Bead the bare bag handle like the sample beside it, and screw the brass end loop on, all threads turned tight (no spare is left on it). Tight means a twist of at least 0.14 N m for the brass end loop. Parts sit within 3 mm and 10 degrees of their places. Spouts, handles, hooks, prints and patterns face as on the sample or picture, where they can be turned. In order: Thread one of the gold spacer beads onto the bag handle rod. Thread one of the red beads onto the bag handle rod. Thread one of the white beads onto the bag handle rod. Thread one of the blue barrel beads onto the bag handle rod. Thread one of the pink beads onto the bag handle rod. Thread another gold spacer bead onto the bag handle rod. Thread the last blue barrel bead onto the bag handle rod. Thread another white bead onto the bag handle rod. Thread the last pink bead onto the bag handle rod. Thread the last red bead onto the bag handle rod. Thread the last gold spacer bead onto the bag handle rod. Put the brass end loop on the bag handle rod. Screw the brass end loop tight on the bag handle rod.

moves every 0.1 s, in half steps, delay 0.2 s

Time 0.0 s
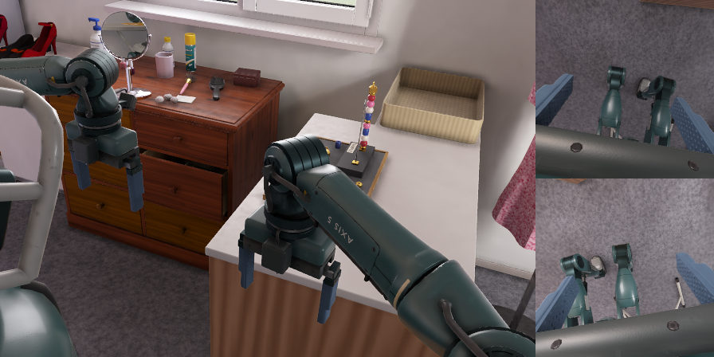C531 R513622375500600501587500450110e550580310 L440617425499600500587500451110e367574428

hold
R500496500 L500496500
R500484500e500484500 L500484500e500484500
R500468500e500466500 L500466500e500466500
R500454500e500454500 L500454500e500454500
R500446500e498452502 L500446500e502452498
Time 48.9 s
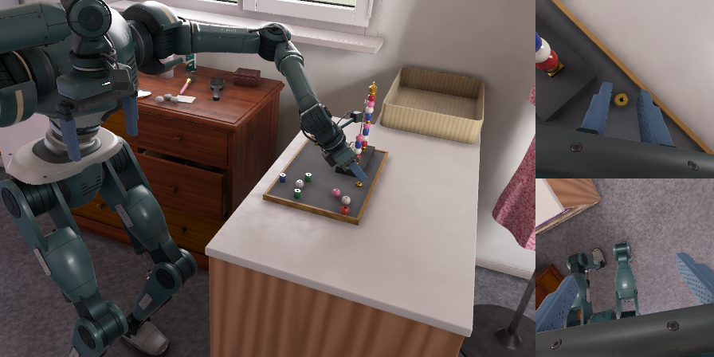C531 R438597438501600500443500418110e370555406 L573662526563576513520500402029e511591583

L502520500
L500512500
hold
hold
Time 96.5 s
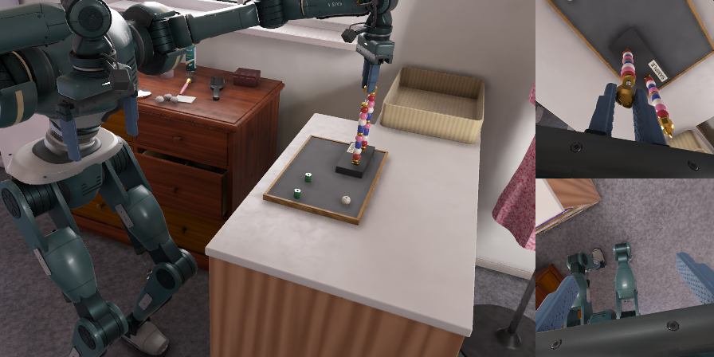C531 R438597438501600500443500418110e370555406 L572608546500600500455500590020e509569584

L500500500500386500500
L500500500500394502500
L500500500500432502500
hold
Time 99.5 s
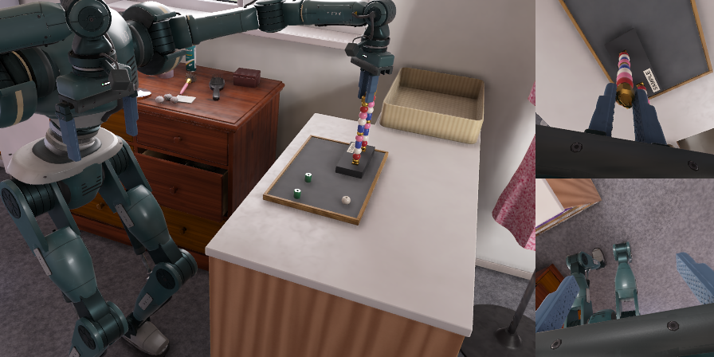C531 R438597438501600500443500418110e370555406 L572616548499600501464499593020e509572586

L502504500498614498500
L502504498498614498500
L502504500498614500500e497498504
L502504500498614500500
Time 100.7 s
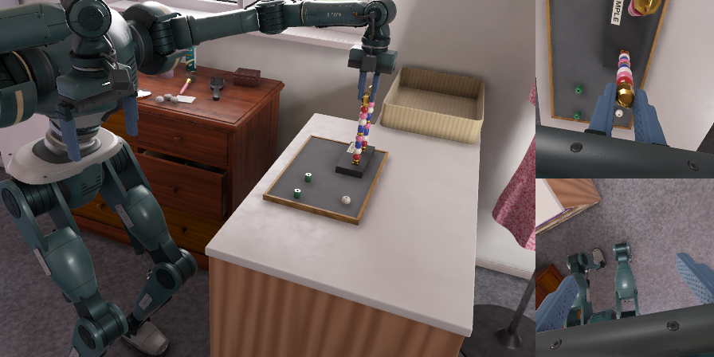C531 R438597438501600500443500418110e370555406 L572616548500600500587500450020e509573586

L500502498500614498500
L502502498500614498500e500494498
L502502500500612498500
L500502500500604498500
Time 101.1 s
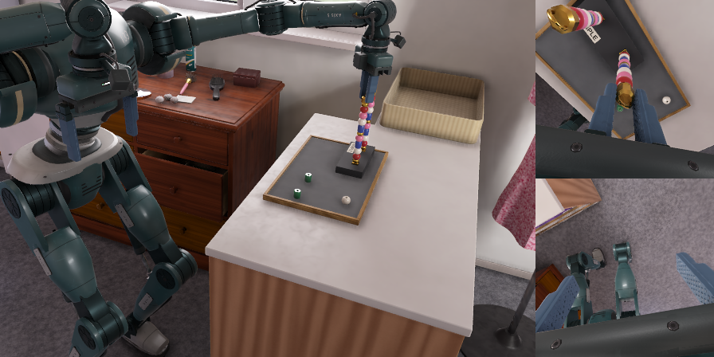C531 R438597438501600500443500418110e370555406 L572616547500600500513500401020e509574586

L500502500500568498500
hold
L502502500500504500500
hold
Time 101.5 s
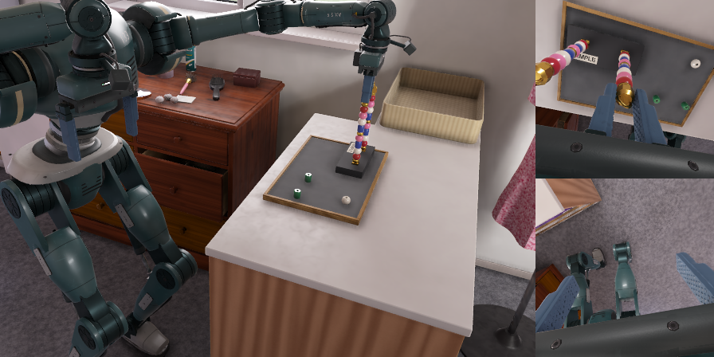C531 R438597438501600500443500418110e370555406 L572616547500600500464500407020e509574586

hold
L502502500500500500510
hold
L500502498
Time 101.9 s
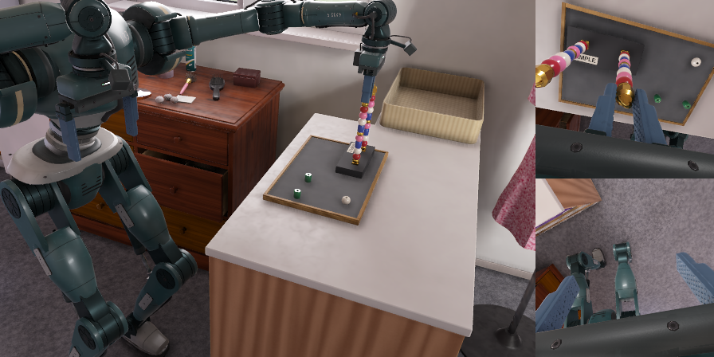C531 R438597438501600500443500418110e370555406 L572616547500600500463500407022e509574586

hold
L500500500500492500500
L500500502500456500500
L500500502500416500500
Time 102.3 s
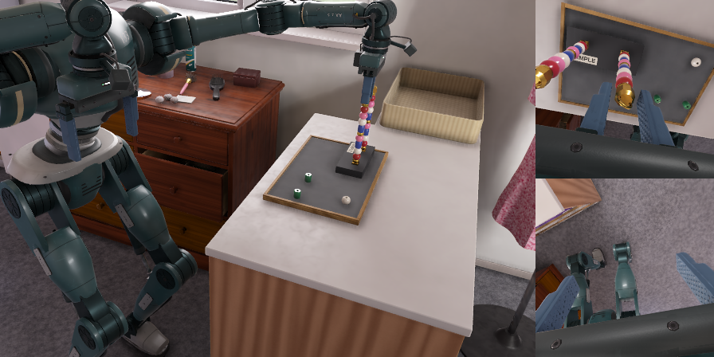C531 R438597438501600500443500418110e370555406 L572616547500600500464500407030e510574586

L500500500500396500500
L500500500498392500500
L500500500498392502500
L500500502500392502500
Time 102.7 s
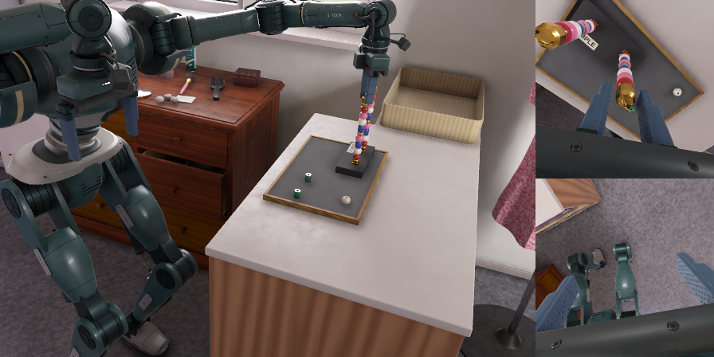C531 R438597438501600500443500418110e370555406 L572617547500600500532500405030e509574587

L500500500500392502500
L500500500500392500500
L500500500500392500500e497494504
L498500500500392502500
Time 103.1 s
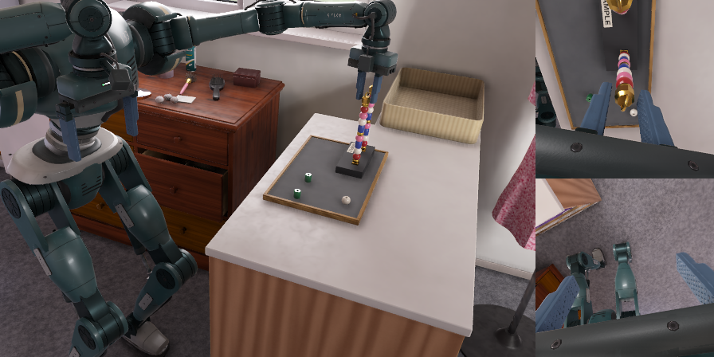C531 R438597438501600500443500418110e370555406 L572617547500600500585500447030e509574586

L498498500500392502500
L500500500500392502500
L500500500500392502500
L500500500500392500500
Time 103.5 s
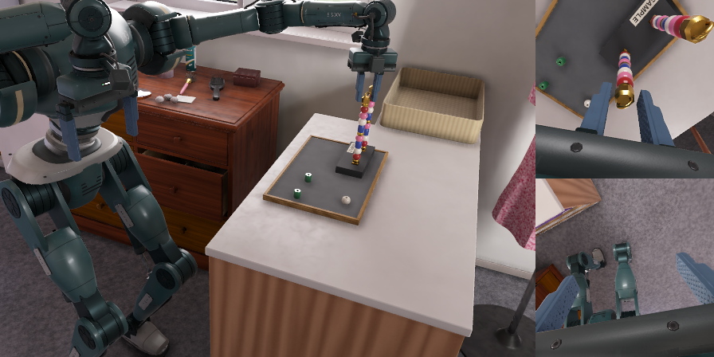C531 R438597438501600500443500418110e370555406 L572616548500600500595500532030e509573587

L500500500500392500500
L500500500500392500500
L500500500500392502500e498492498
L500500500500392502500
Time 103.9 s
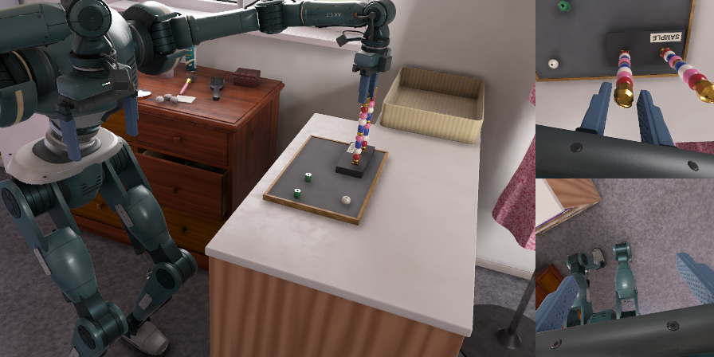C531 R438597438501600500443500418110e370555406 L572616548500600500545500589030e509573587

L500500500500392502500
L500500500500392500500
L500500500500392500500
L500500500500392500500
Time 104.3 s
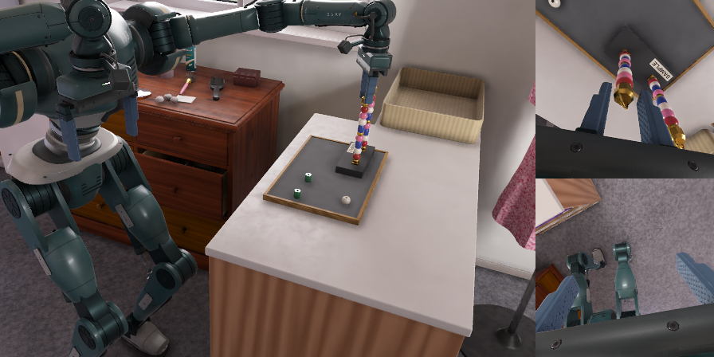C531 R438597438501600500443500418110e370555406 L572617548500600500478500598030e509572586

L500500500500392502500
L500500500500392502500
L500500500500392502500
L500500500500392500500
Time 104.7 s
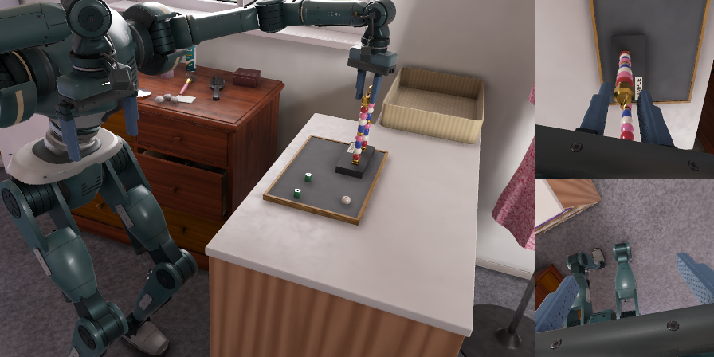C531 R438597438501600500443500418110e370555406 L572616548500600500411500545030e509572587

L500500500500392500500e498492502
L500500500500398502500
L500500500498436502500
L500500500500476500500
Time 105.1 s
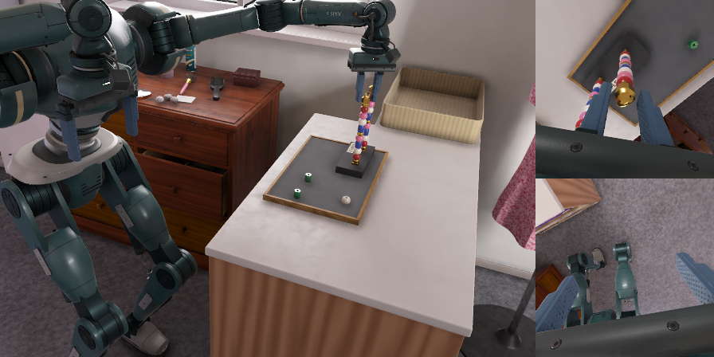C531 R438597438501600500443500418110e370555406 L572616548500600500405500470030e509571587

L500500500500496500500
L500500500500500500470
hold
L500500500
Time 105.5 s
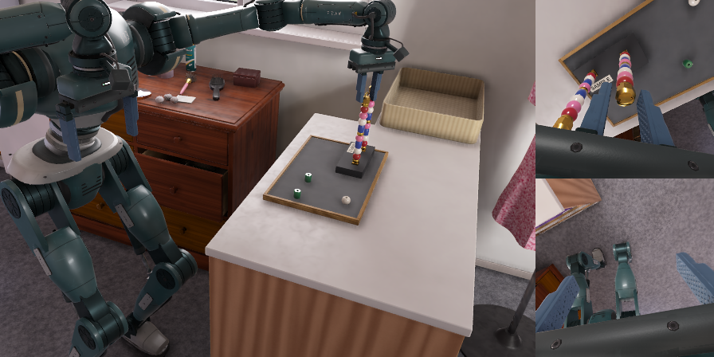C531 R438597438501600500443500418110e370555406 L572616547500600500408500460027e509571587

hold
hold
hold
L500500500500544500500
L500500500500588500500
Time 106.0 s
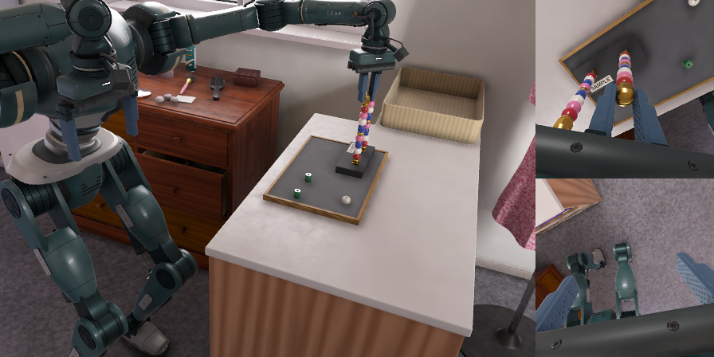C531 R438597438501600500443500418110e370555406 L572616547500600500408500460020e509571587

L500500500500606498500
L500500500500606498500
L500500500500608498500
L500500500500608498500
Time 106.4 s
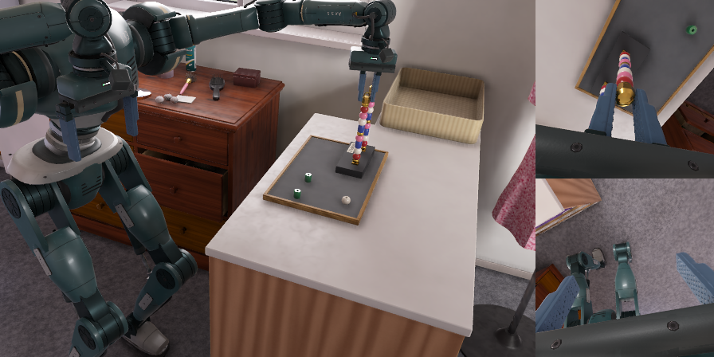C531 R438597438501600500443500418110e370555406 L572616547500600500402500518020e509572587

L500500500500608498500
L502500500500608498500
L502500500500608498500
L500500500500608498500e497496504
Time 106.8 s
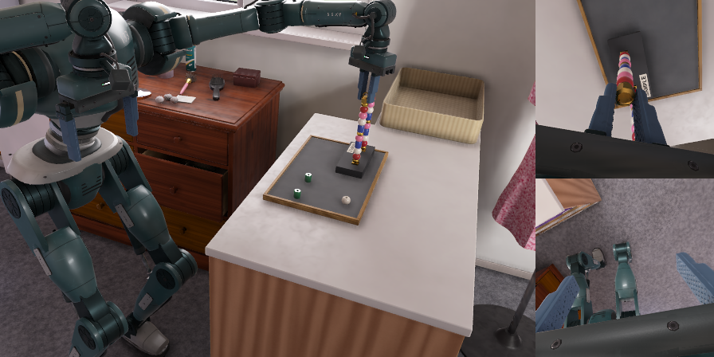C531 R438597438501600500443500418110e370555406 L572616548499600500452500587020e509573586

L500500500499608496500
L502500500498608498500
L502500498500610498500
L500500498500608498500
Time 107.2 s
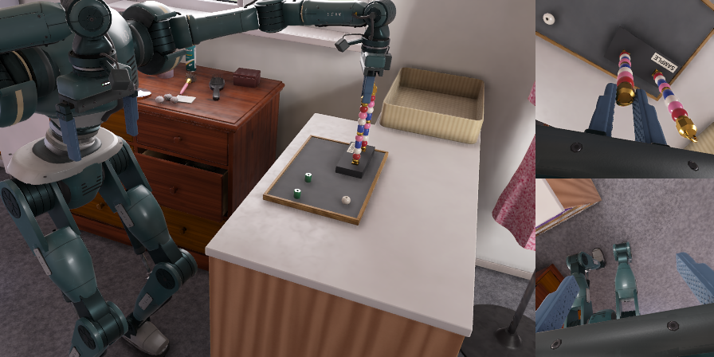C531 R438597438501600500443500418110e370555406 L572616548500600500527500596020e509573587

L500500500498608498500
L500500500498608498500
L502500500498608498500
L502500498498608498500
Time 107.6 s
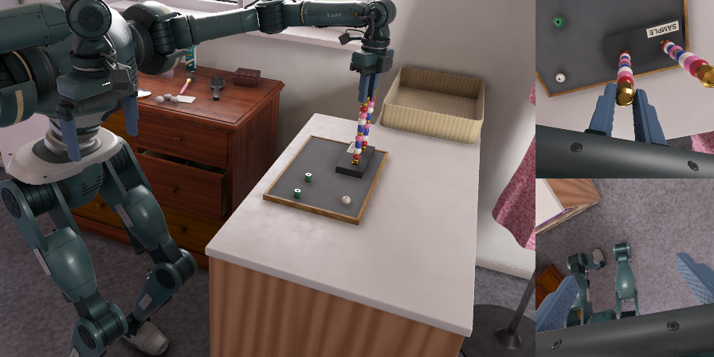C531 R438597438501600500443500418110e370555406 L572617548500600501587500548020e509573587

L502500500498608498500
L500500498500610498500
L500500500500608498500e498494502
L500500500500608498500
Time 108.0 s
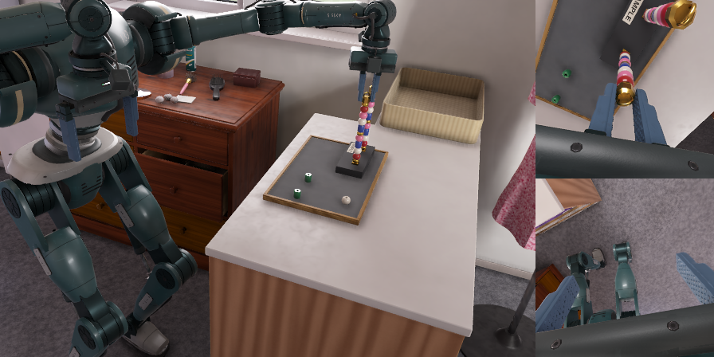C531 R438597438501600500443500418110e370555406 L572617548500600500598500482020e509574587

L502500500498608498500
L502500500498608498500
L500500498498608498500
L500500498500608498500
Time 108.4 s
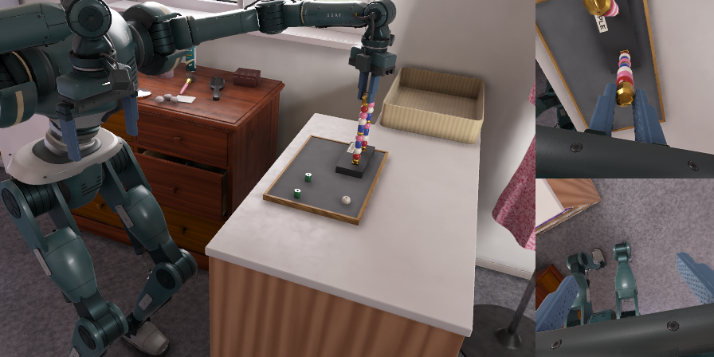C531 R438597438501600500443500418110e370555406 L572617548500600500548500412020e509574586

L500500498500608498500
L502500500498602498500
L502500500498566500500
hold
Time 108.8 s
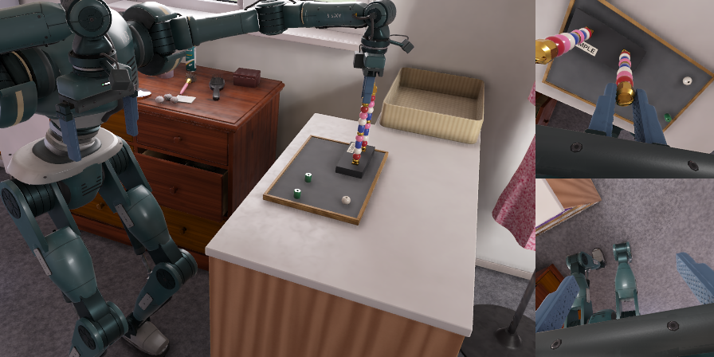C531 R438597438501600500443500418110e370555406 L572617548500600501474501404020e509574586

hold
hold
L500500500498500500510
hold
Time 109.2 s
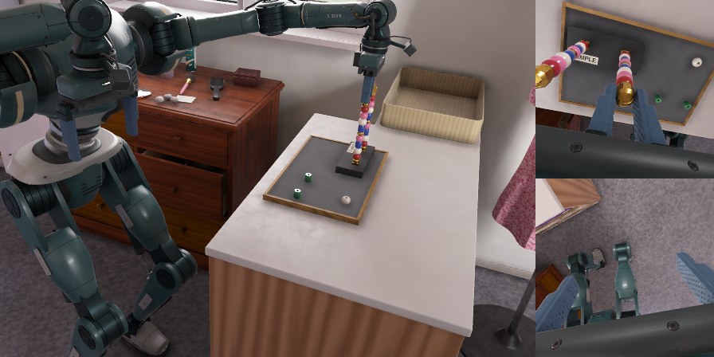C531 R438597438501600500443500418110e370555406 L572617548500600501463500407020e510574586

L500500500
hold
L500500500500476500500
L500500500500434500500
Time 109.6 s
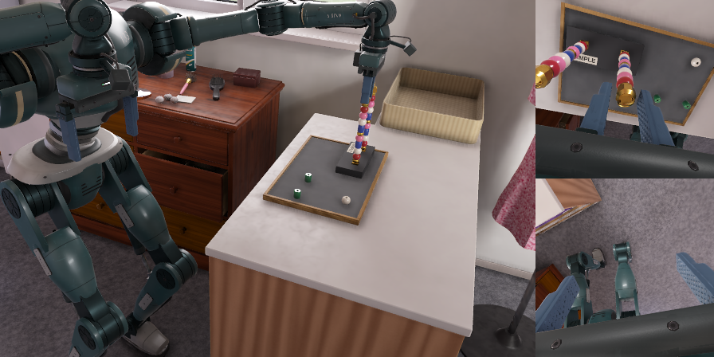C531 R438597438501600500443500418110e370555406 L572617547500600500463500407030e509574586

L500500500500404500500
L500500500500394502500e500492498
L500500500500392502500
L500498498500392502500
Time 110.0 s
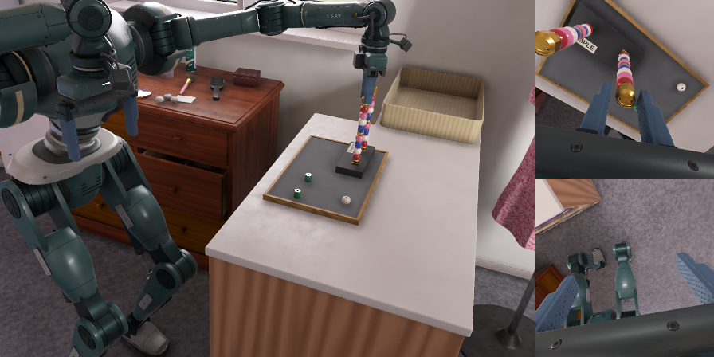C531 R438597438501600500443500418110e370555406 L572617548500600500522500402030e509574587

L500500500500392502500
L500500500500392500500
L500500500500392500500
L500498500500392502500
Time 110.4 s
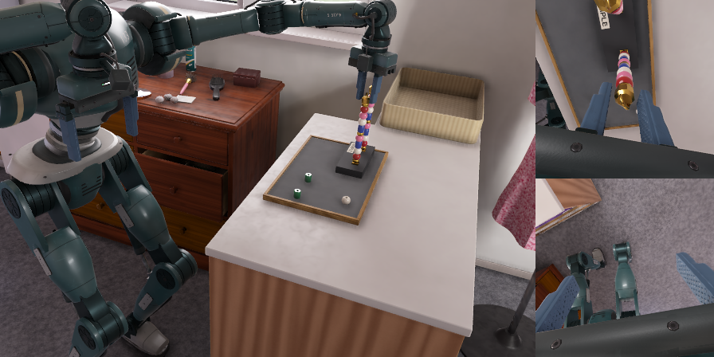C531 R438597438501600500443500418110e370555406 L572617547500600500579500439030e509573586

L500500500500392502500
L500500500500392500500
L500500500500392500500
L500500500500392502500
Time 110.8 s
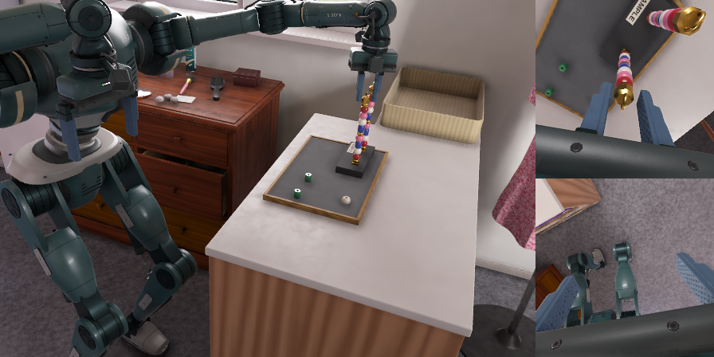C531 R438597438501600500443500418110e370555406 L572617547500600500598500522030e509573586

L500500500500392502500e498492500
L500500500500392500500
L500500500500392500500
L500502500500392502500
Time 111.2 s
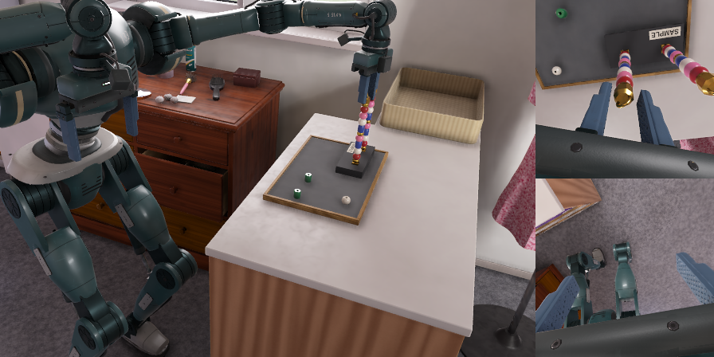C531 R438597438501600500443500418110e370555406 L572616547500600500562500579030e509573586

L500500500500392502500
L500500500500392502500
L500500500500392500500
L500500500500392500500
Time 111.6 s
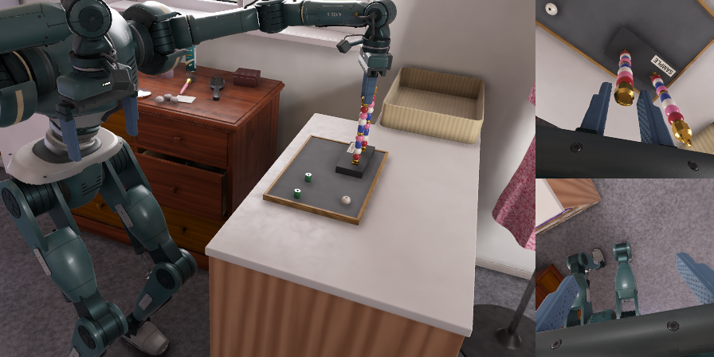C531 R438597438501600500443500418110e370555406 L572616547500600500478500598030e509573586

L500500500500392502500
L500500500500392502500
L500500500500392502500e498490498
L500500500500392500500
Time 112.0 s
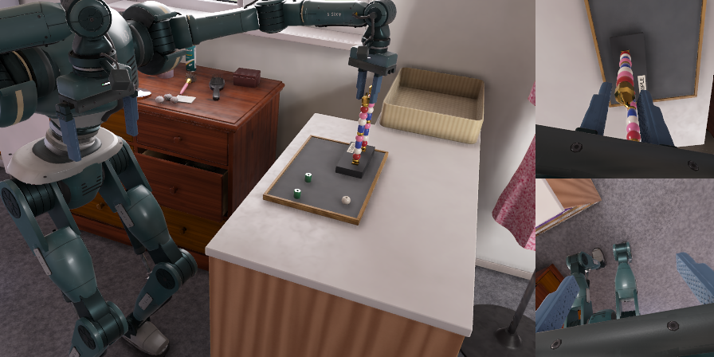C531 R438597438501600500443500418110e370555406 L572616547500600500421500562030e509573587

L500498500500392500500
L500500500500392502500
L500500500500416502500
L500500500500456500500
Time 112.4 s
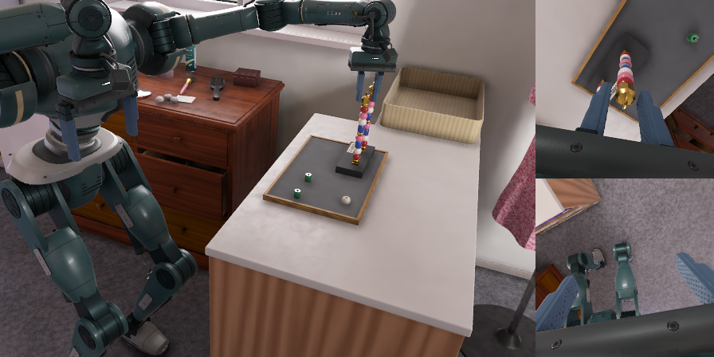C531 R438597438501600500443500418110e370555406 L572616548500600500402500478030e509571586

hold
hold
L500500500500502500470
hold
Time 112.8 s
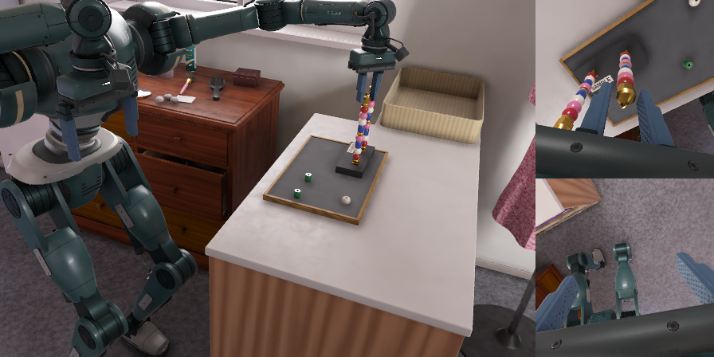C531 R438597438501600500443500418110e370555406 L572616548500600500408500460030e509571587

hold
hold
hold
hold
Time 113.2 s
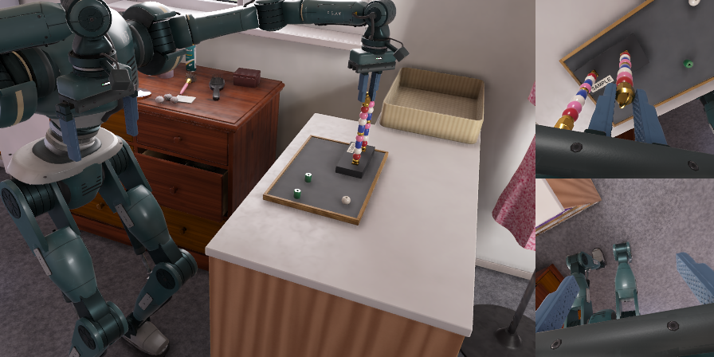C531 R438597438501600500443500418110e370555406 L572616547500600500408500460020e509571587

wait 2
L500500500500542500500
L500500500500586500500
L500500500500606500500
L500500500500608498500
L500500500500608498500
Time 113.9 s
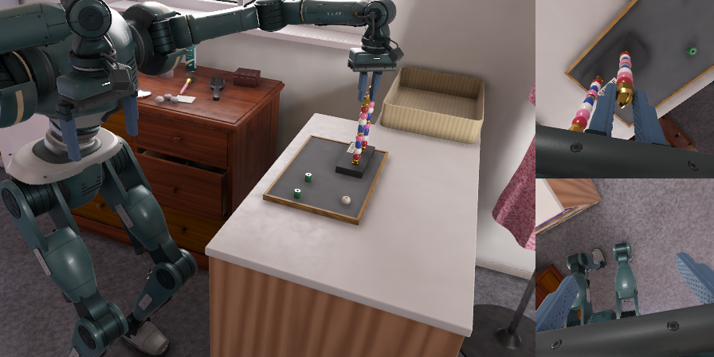C531 R438597438501600500443500418110e370555406 L572616547500600500400500499020e509572586

L500500500500608498500
L500500500500608498500
L502500500500608498500
L502500500500608498500
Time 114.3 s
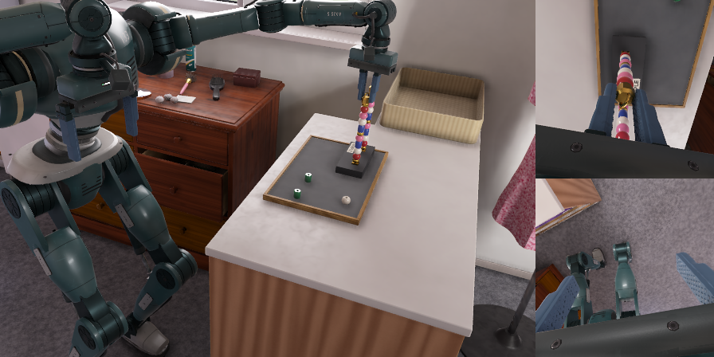C531 R438597438501600500443500418110e370555406 L572616547500600500428500570020e509573586

L502500500501608496500e500496502
L500500500501610496500
L500500500500610498500
L502500500500608498500
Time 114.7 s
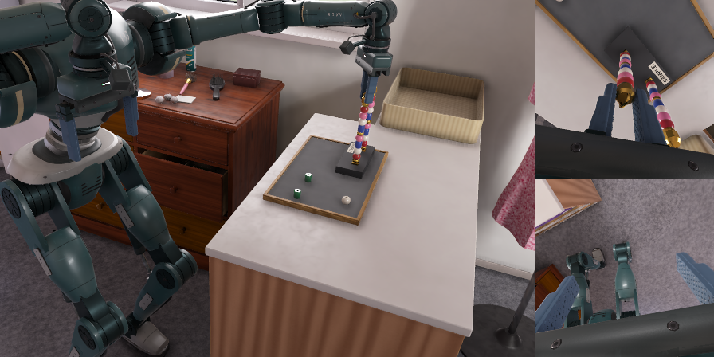C531 R438597438501600500443500418110e370555406 L572616547500600500499500600020e509572586

L502500500500608498500
L500500500500608498500
L500500500500608498500
L502500500498608498500
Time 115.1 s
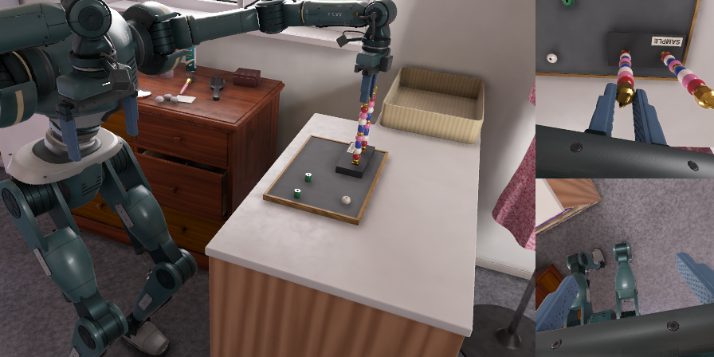C531 R438597438501600500443500418110e370555406 L572616547499600500570500571020e509573586

L502500500498608498500
L502500500499608496500
L500500500501608496500e499494504
L502500500501608496500
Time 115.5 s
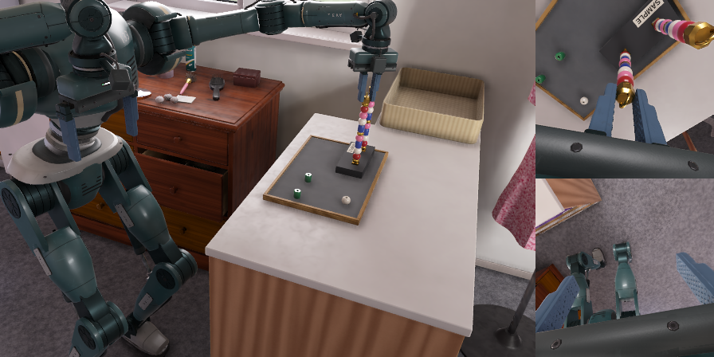C531 R438597438501600500443500418110e370555406 L572616548499600500600501501020e509574586

L502500500500608498500
L502500500498608498500
L502500500498608498500
L502500498499608496500
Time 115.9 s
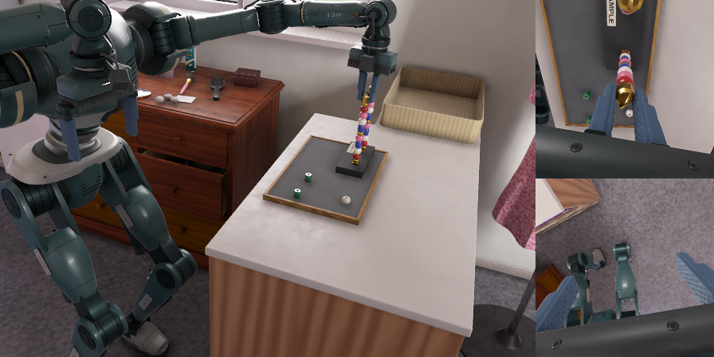C531 R438597438501600500443500418110e370555406 L572616548499600500572501430020e509573586

L500500498499608496500
L500500498498608498500
L502500498498602498500
L500500498498566498500
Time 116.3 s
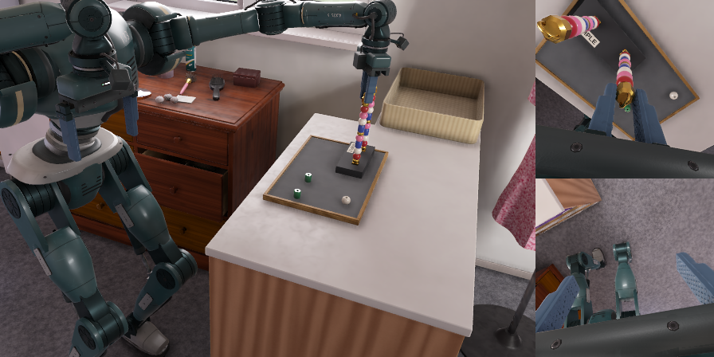C531 R438597438501600500443500418110e370555406 L572616548500600501501501400020e509574586

hold
L500500500500504500500
hold
hold
